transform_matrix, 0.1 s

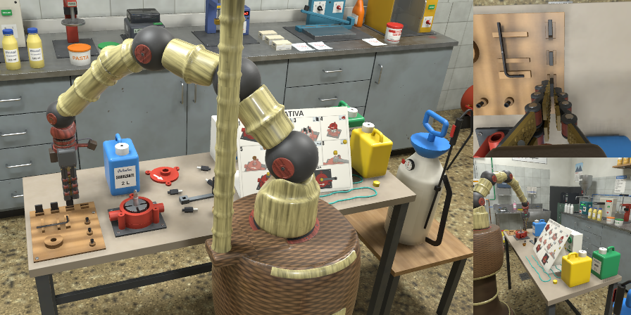R 527 511 62, 0 0 -100, 100 5 0, 4. Base. Camera -930 528 1012, 81 -32 -50, -33 -94 6
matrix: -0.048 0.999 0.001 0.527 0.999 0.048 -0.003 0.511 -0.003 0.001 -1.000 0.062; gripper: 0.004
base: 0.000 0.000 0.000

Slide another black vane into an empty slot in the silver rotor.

matrix: -0.061 0.998 0.000 0.521 0.998 0.061 -0.005 0.488 -0.005 -0.001 -1.000 0.083; gripper: 0.000
